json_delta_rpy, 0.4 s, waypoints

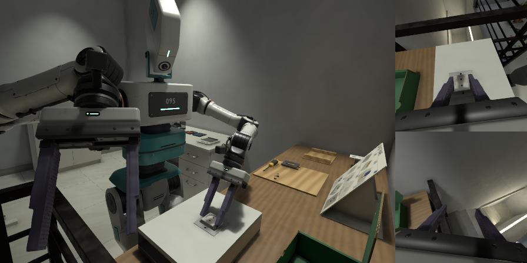R 553 -457 1119, 56 -32 -76, -50 -87 0, 88. L 461 -88 901, 2 -56 -83, -100 -3 0, 47. Base. Camera 784 -521 1296, -66 72 -23, 73 68 4

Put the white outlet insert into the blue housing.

{"right": {"position": {"x": 0.5, "y": 0.7, "z": -0.1}}, "left": {"position": {"x": -0.2, "y": 0.1, "z": -0.3}, "rotation": {"roll": -0.2, "pitch": -0.5, "yaw": -0.5}, "grip": 0.49}}
